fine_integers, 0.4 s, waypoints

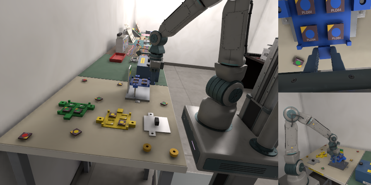R 355 -164 82, 0 0 -100, 0 -100 0, 23. Camera 402 645 393, 2 -90 -43, -99 -7 10
35538,-16405,8216,-31367,11,-27,2308

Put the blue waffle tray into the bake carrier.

35598,-16415,7774,-31371,12,-79,1323
